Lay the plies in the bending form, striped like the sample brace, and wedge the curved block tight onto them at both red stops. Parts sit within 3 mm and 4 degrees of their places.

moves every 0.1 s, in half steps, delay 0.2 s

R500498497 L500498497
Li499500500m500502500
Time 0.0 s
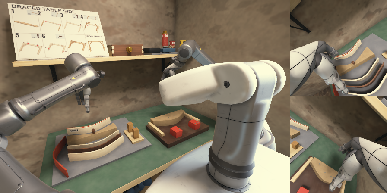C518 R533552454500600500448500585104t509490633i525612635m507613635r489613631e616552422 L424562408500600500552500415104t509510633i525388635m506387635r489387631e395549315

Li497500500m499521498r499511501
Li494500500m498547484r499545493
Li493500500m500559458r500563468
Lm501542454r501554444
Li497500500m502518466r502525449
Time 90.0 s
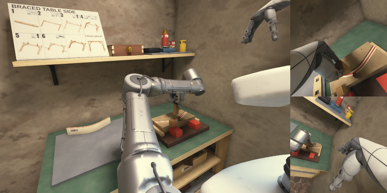C518 R618492405500600500481500598104t509490633i525612635m507613635r489613631e670506353 L556584455497600504550505413010t516468633i517432635m507451568r489453560e498535375

L577534505t504461481
L543540502t504461482
L516536500t504461482
L500520497t504461482
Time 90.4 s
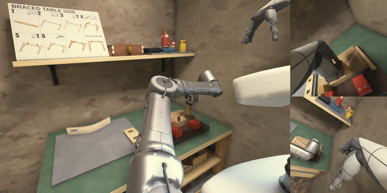C518 R618492405500600500481500598104t509490633i525612635m507613635r489613631e670505353 L572590457496600505550506414010t516468633i517432635m507451568r489453560e515541376

Lt504461481
L497498497t504461481
Lt504461482
Lt504461482
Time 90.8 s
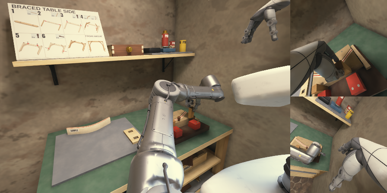C518 R617492405500600500481500598104t509490633i525612635m507613635r489613631e671505353 L573593457497600506550507414010t516468633i517432635m507451568r489453560e515542377

Lt504461482
L495496496t504461481
L495496496t504461481
Lt504461482
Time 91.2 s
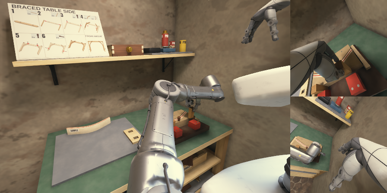C518 R618492405500600500481500598104t509490633i525612635m507613635r489613631e671505353 L573593457497600506550507414010t516468633i517432635m507451568r489453560e514542377

Lt504461482
Lt504461482
Lt504461481
L497504497t504461481
L496518499498496499500t504461482
L494532500t504461482
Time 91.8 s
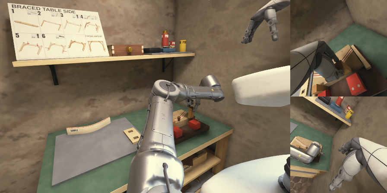C518 R618492405500600500481500598104t509490633i525612635m507613635r489613631e671505353 L572593457497600506550507414010t516468633i517432635m507451568r489453560e514543377

L494540500t504461482
L496540499t504461481
L497534497t504461481
L497520497t504461482
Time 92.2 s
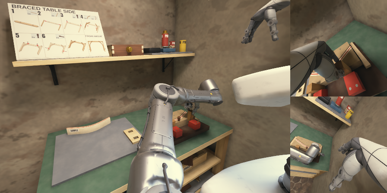C518 R618492405500600500481500598104t509490633i525612635m507613635r489613631e671505353 L572602458497600505551506414010t516468633i517432635m507451568r489453560e514547378

Lt504461482
Lt504461482
Lt504461481
Lt504461481
L500500497t504461482
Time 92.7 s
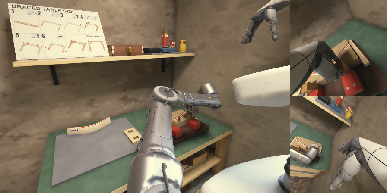C518 R618492405500600500481500598104t509490633i525612635m507613635r489613631e671505353 L572604458497600505551506414010t516468633i517432635m507451568r489453560e514549379

Lt504461482
L498502499t504461482
L498504499t504461481
L497504497t504461482
L497502497t504461482
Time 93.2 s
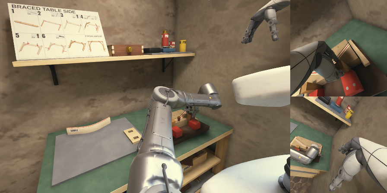C518 R618492405500600500481500598104t509490633i525612635m507613635r489613631e671505353 L572605458497600505551506414010t516468633i517432635m507451568r489453560e514549379

Lt504461482
Lt504461482
Lt504461482
Lt502479493i504524491
Lt500499500i500501500
Lt500501500i500499500
Li499499500
hold
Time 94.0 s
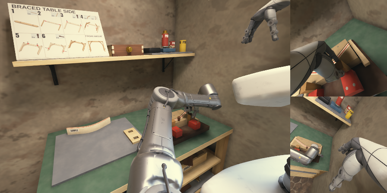C518 R618492405500600500481500598104t509490633i525612635m507613635r489613631e671505353 L572605458497600505552506415013t515470634i517431636m507452568r489453560e514550379

Lt500500499i500499500
Lt499504499i500496499m500500501
Lt499508500i500491499m500499504r500502505
Lt498511501i499489500m500501506
Lt498510501i499489501m500500506r500501506
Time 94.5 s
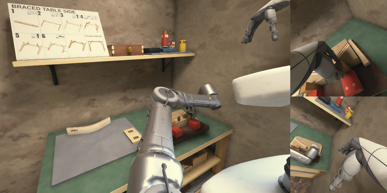C518 R618492405500600500481500598104t509490633i525612635m507613635r489613631e671505353 L572605458497600505551506414019t515474633i517426635m507451569r489453561e514550379

Lt499509500i500490500m500500506r500501506
Lt499506500i500493500m500501506r500501505
Lr500502504
Lr500501502
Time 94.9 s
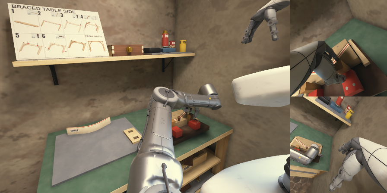C518 R618492405500600500481500598104t509490633i525612635m507613635r489613631e671505353 L572605458497600505551506414035t513484634i516414635m507452576r489455568e514550379

hold
Lm500500501
L498484496e508490497
L498460496
L497444497
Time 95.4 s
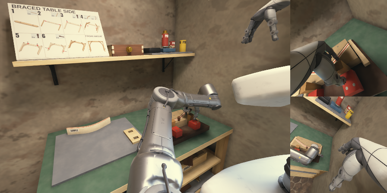C518 R618492405500600500481500598104t509490633i525612635m507613635r489613631e671505353 L572604458497600505551506414038t512487634i516412636m507453580r489457571e514549378

L497444497
L489440488
L472430474
L454430455498500499500e441446489
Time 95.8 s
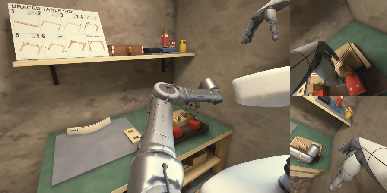C518 R618492405500600500481500598104t509490633i525612635m507613635r489613631e670505353 L571593457497600505551506414038t512487634i516412636m507453580r489457571e513543377

L437446438497500497500
L428458431497502497500
L425466428494502498500
L425468428
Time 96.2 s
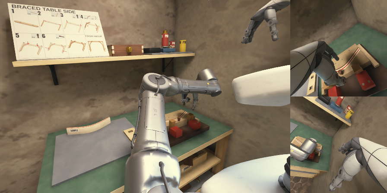C518 R617492405500600500481500598104t509490633i525612635m507613635r489613631e671505353 L560581446499600505551505414038t512487634i516412636m507453580r489457571e496532374

L428468428494500500500e415470470
L431470430494500500500e424470466
L437472436496500499500e431478467
L448478447496502499500e444486473
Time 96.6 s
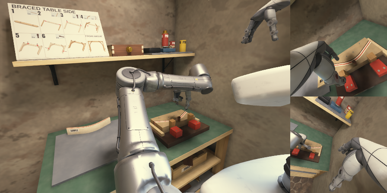C518 R618492405500600500481500598104t509490633i525612635m507613635r489613631e671506353 L545575432499600503550502414038t512487634i516412636m507453580r489457571e477525368

L463486463
L478492479496500499500
L491496489
hold
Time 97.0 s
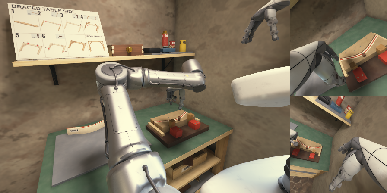C518 R617492405500600500481500598104t509490633i525612635m507613635r489613631e671506353 L537571424501600501550500413038t512487634i516412636m507453580r489457571e468523363

hold
hold
hold
hold
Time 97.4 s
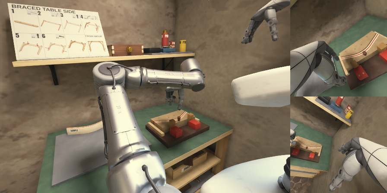C518 R618492405500600500481500598104t509490633i525612635m507613635r489613631e671506353 L537571423501600500550500413038t512487634i516412636m507453580r489457571e467523363

hold
hold
hold
hold
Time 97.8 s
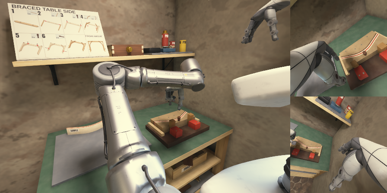C518 R618492405500600500481500598104t509490633i525612635m507613635r489613631e671506353 L537571423500600500550500413038t512487634i516412636m507453580r489457571e467523363

hold
hold
hold
hold
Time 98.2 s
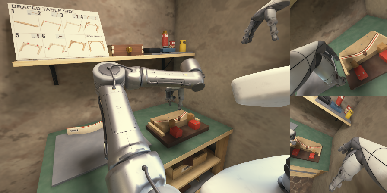C518 R618492405500600500481500598104t509490633i525612635m507613635r489613631e671506353 L537571423500600500550500413038t512487634i516412636m507453580r489457571e467523363

done
